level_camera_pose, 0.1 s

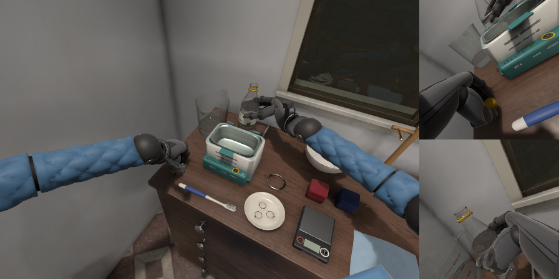R 145 466 596, -84 39 38, 41 0 91, 56, tips 18 9 124, 27 81 125, 6 83 124, -15 79 121. L -98 564 422, 0 100 0, -34 0 -94, 24, tips 16 -27 123, 25 -67 124, 6 -68 124, -14 -43 57. Camera 1360, 0 72 69, 100 0 0
R536616399416539538541500591056t500500500i500500500m500500500r500500500 L476641355500600500466500406024t500500500i500500500m500500500r500500500

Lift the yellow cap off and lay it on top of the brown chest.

R536617399416539538541501591057i500501500m500501500r500502500 L475641355500600500466500406025t500501500
